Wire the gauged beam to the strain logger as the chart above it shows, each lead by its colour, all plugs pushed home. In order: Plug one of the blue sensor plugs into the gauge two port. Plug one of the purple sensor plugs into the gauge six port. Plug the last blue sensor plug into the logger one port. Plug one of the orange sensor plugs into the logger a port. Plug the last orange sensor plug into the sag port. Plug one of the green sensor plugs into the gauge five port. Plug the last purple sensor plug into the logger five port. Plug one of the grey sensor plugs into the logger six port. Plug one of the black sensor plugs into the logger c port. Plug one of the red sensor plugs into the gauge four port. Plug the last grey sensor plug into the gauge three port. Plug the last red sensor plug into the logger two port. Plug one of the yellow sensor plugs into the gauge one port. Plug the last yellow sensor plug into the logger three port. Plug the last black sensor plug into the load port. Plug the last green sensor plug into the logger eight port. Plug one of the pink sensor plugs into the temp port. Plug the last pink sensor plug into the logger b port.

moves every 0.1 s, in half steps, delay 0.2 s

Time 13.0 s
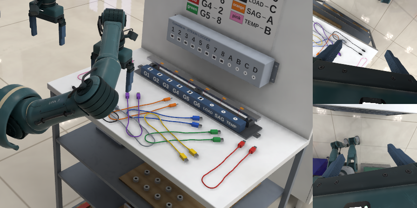C534 R478694555500600500589500455110e476658482 L419692615499600499411500546110e344649615

hold
R500496500 L500494500
R500482500e500482500 L500482500e500482500
R500466500e500464500 L500466500e500464500
R500452500e500454500 L500452500e500454500
R500444500e498452502 L500444500e502454498
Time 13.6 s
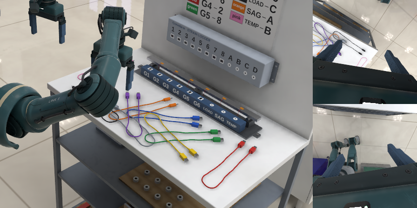C534 R478691555500600500589500455110e476657482 L419689615499600499411500546110e344648615

R500448500e498452502 L500450500e502456498
R500456500e498456500 L500458500e500456500
R500460500e500458500 L500460500e500458500
R500462500e500460500 L500460500e500458500
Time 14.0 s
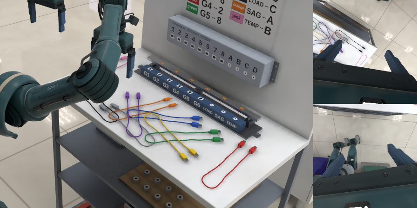C534 R478680555500600500589500455110e475646483 L419678615499600499411500546110e345638615

R500470500e504464498 L500470500e498462504
Re504480498 L500486500e498476504
R500498500
hold
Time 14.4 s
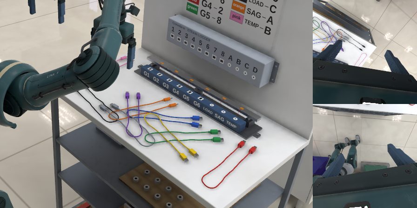C534 R478673555500600500589500455110e476638482 L419671615499600499411500546110e344630615

hold
hold
hold
B502498495
B506496487
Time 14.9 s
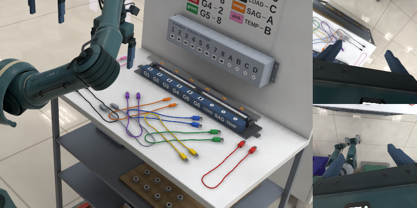C534 R478673555500600500589500455110e476637482 L419671615499600499411500546110e344629615

B511492477
B515489467
B519486458
B522483450
